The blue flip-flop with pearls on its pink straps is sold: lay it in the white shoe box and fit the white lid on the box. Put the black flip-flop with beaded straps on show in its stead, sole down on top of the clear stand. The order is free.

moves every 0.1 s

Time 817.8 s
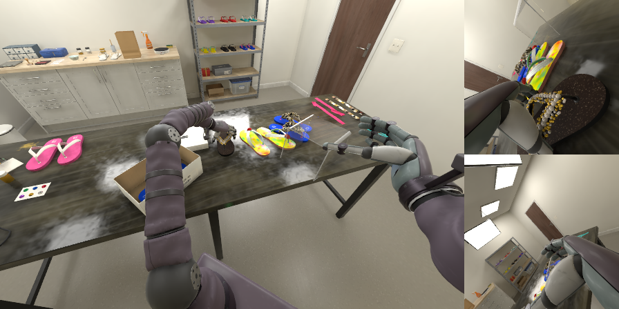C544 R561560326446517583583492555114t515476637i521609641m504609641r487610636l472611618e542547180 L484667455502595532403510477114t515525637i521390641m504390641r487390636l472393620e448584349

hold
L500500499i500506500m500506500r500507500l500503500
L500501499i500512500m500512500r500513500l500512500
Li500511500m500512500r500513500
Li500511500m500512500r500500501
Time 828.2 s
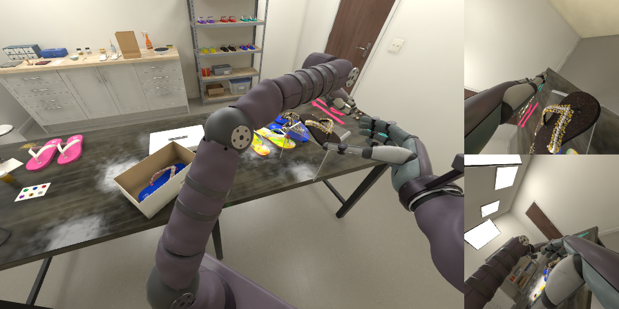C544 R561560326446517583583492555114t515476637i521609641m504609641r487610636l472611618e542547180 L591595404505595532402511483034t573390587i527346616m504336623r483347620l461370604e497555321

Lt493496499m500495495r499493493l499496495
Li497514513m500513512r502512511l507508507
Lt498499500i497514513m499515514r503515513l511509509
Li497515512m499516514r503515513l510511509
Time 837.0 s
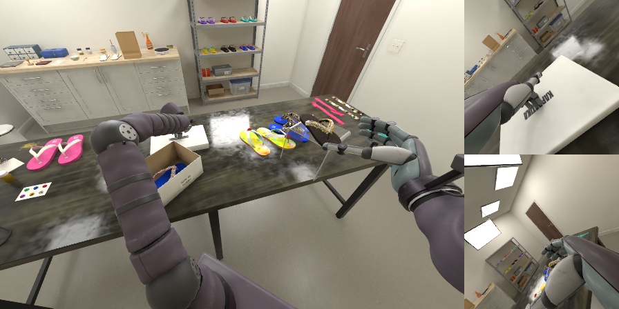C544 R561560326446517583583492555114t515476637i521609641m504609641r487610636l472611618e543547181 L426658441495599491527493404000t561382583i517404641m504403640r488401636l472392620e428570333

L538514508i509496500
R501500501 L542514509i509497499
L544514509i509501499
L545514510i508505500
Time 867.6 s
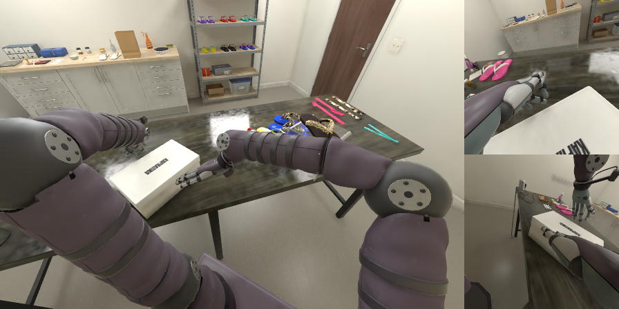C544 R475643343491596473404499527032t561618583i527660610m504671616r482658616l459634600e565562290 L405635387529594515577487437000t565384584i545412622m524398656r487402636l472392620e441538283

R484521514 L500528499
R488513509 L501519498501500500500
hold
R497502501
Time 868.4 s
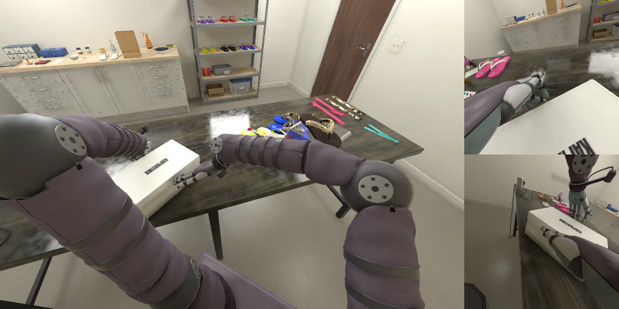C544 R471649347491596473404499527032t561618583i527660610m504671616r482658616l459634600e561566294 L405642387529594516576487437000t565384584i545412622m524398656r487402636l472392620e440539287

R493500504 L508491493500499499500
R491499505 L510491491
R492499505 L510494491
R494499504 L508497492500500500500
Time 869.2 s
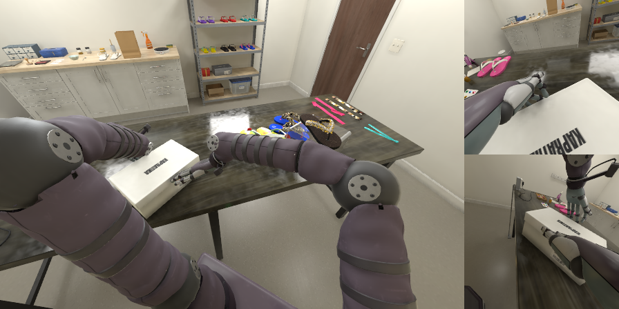C544 R467648350490596473404498527030t561618583i527660610m507667621r482657616l459634600e558568296 L408640384529594517577487438000t565384584i545412622m525393655r487397636l472392620e442538283

R498496499m495504495r499505493 L503496498m500503501r502515501
R499494499m494506493r499505492 L503494498m500503501r502517500
R498493499r499506491 L504494498m500503501r501518500
Rm494507492r499507490 L504495498
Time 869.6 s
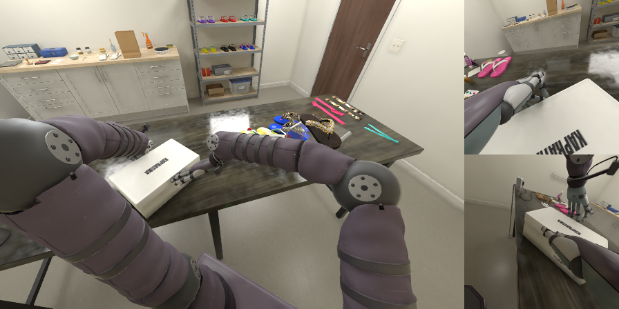C544 R468648349491596473404499527029t561618583i527660610m506665621r481656617l459634600e558568296 L408638384529594517577487437000t565384584i545412622m525394655r488401636l472392620e442538282

Rm494508491r500507489 Lr500517500
Rm494509490r501508487
R497496500m495510489r501508487 Lm500503501r500515499
Rm495511487r501506491
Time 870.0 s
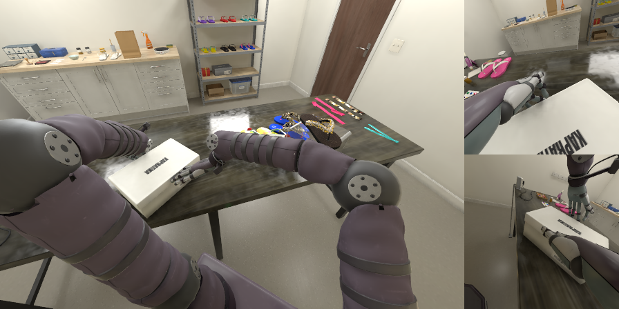C544 R468647349492596473404500527030t561618583i527660610m503666621r482658611l459634600e558568296 L408638384529594517577488437000t565384584i545412622m525395655r487401636l472392620e442537281

Rm496512486r500507490 Lm499504501r501514499
Rr500506493 Lr502515500
R497496500m497512485r500506494 L504500497m500503501r503515500
R497493500m497511486r500506495 L504499497r504517500
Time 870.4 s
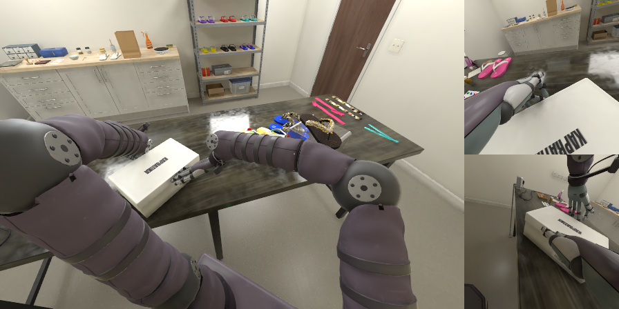C544 R468647349492596472404500527030t561618583i527660610m503667620r482660609l459634600e558567296 L408638384529594517577488437000t565384584i545412622m525393655r487401636l472392620e442537281

R497490500m498511486 L504498497
R496487500m498511485r499506495 L505497497
R496486500m498511485r499505495 L505497497r501517500
Rm498512484r499505495 Lr500517500
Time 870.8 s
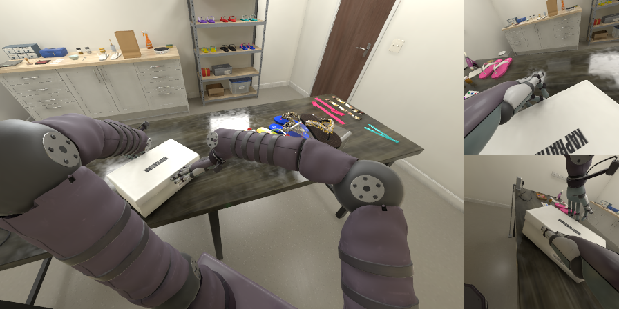C544 R468645349492596473404500527030t561618583i527660610m503668619r482660611l459634600e558567295 L408637384529594517577488437000t565384584i545412622m526394655r489401636l472392620e442537281

R496492500m498513482r499505495 L505499498m499505501r499517500
Rm498514482 Lr499517500
Rr499504496 Lr499516500
Rm498513483r498505495 Lr501516500
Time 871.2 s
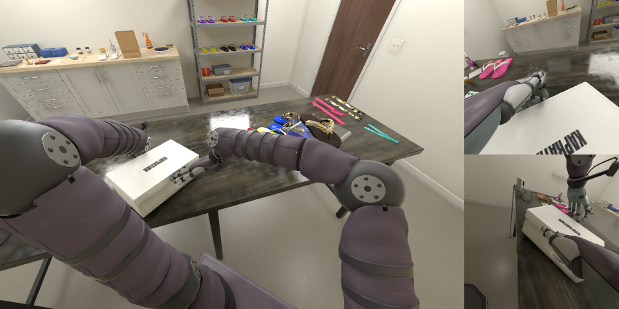C544 R468644349492596473404500527031t561618583i527660610m504669619r483661611l459634600e558566295 L408636385529594517577488437000t565384584i545412622m525395656r485402636l472392620e442537281

Rm498514481r498505494 Lm499505501r503516500
L505502497r504516500
R496498501m498514480r497506492 L505504497m499506501r505516499
R496501501m497514479 L505506497r505516499
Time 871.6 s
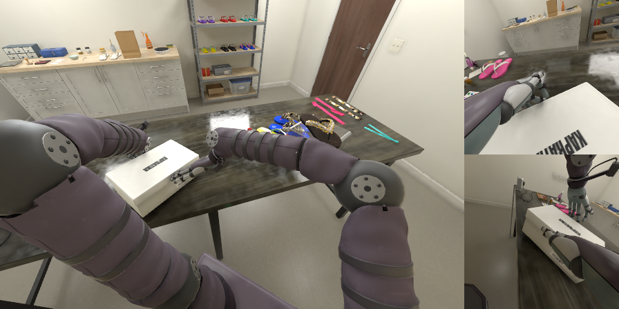C544 R468645349492596473404500527031t561618583i527660610m505669617r483661612l459634600e558566295 L407636385529594517577488437000t565384584i545412622m525395655r488402636l472392620e442537281

R496503501m497515479 L506508497r504515499
R495504501m497513482r496506491 L506509497
R495503501r496506490 L506509496r501515500
R495503501m497514479r495505492 L506508496r500515500
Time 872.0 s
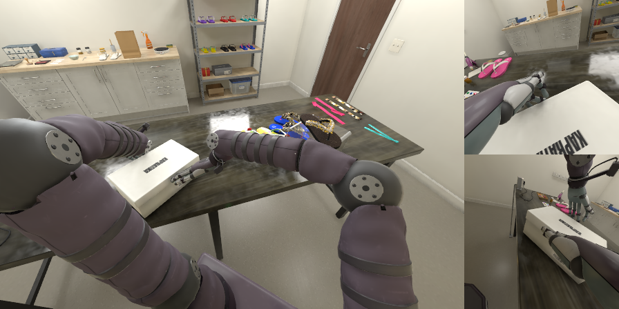C544 R468647349492596473404500526032t561618583i527660610m505670617r483662611l459634600e558567296 L407638385529594518577488437000t565384584i545412622m525395655r489402636l472392620e442538282

Rm496514479 L507507496r498515500
R497500501r495504493 L506506497
R502499497m496514478r494505492 L500505502
R508498493r494504493 L492502507
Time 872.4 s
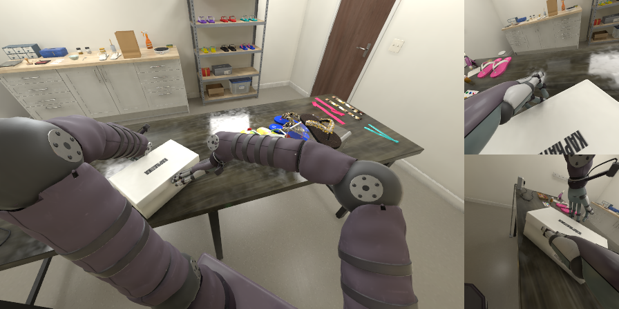C544 R469648348492596473404500526033t561618583i527660610m504672615r480663609l459634600e558567296 L407640385529594517577488437000t565384584i545412622m524397656r486405637l472392620e442538283

R516494486r495505491 L485492512r502512499
R524489480m498512481r501503495 L482478514m500503501r503506499
R529478476m499504493r503501498 L484460511m501500500r504495499
R531469475m501495509r503500500 L489447508m500499500r501489500
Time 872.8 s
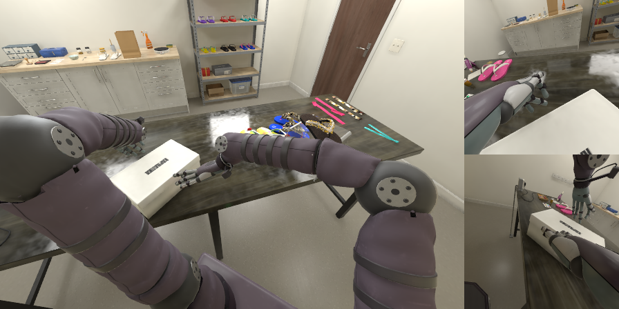C544 R476644343491596473404499527039t561618583i527660610m501684596r480662611l459634600e564563291 L402633389530594517577487438000t565384584i545412622m524403657r490409635l472392620e440539285

R531461475m502488518 L493439504r499491500
R530458476m503489517r501502498 L495437503r498495500
R530457476m502493510 L496440502r498498500
R529458477m501497504r500502497 L496447501
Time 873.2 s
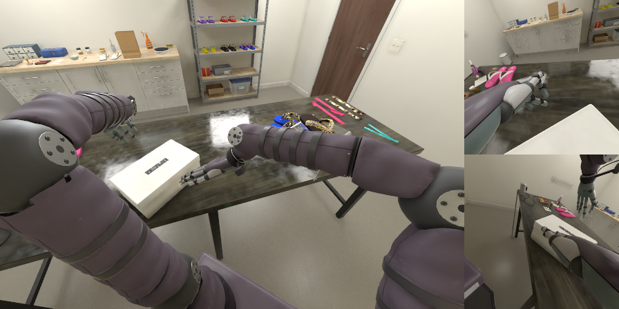C544 R484633337491596474404498528033t561618583i527660610m504672615r482663610l459634599e572555281 L400617391530594517577487438000t565384584i545412622m523404658r488402636l472392620e441538282

R526461479 L498463500
R523466481r500499501 L499478499
R516477487r500498502
R509486492
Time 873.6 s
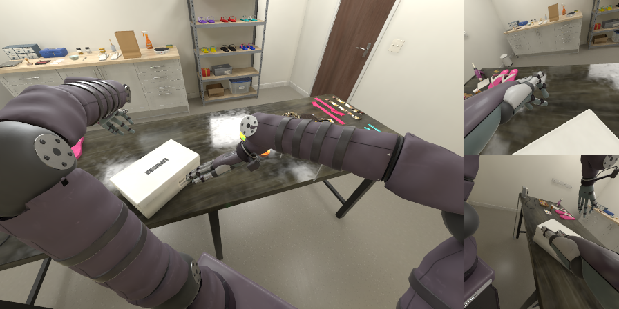C544 R491622331491596474404498528032t561618583i527660610m504671616r482661611l459634599e577550272 L399607391530594516577487437000t565384584i545412622m523404658r487402636l472392620e441538281

hold
hold
R501499498
hold
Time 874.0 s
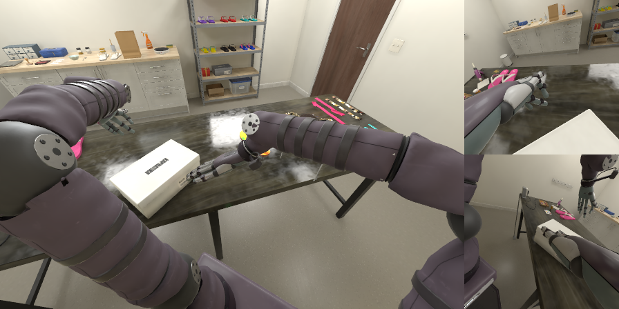C544 R492621331491596473404499527032t561618583i527660610m504671616r482661611l459634599e577550271 L399607391530594516577487437000t565384584i545412622m523404658r487402636l472392620e441538281

hold
hold
hold
hold
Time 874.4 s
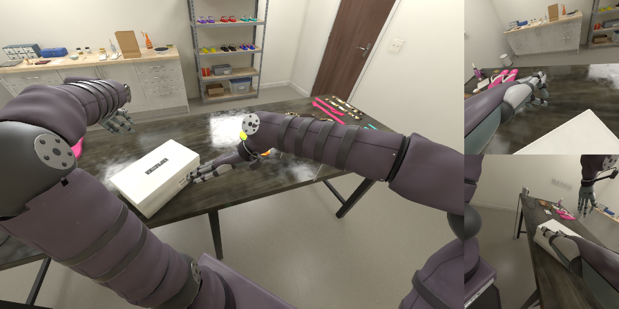C544 R492621331491596473404499527032t561618583i527660610m504671616r482661611l459634599e577549271 L399607391530594516577487437000t565384584i545412622m523404658r487402636l472392620e441538281

hold
hold
hold
hold
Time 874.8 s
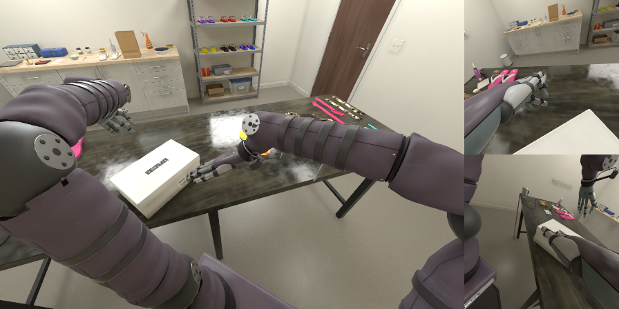C544 R492621331491596473404499527032t561618583i527660610m504671616r482661611l459634599e577549271 L399607391530594516577487437000t565384584i545412622m523404658r487402636l472392620e441538281

done
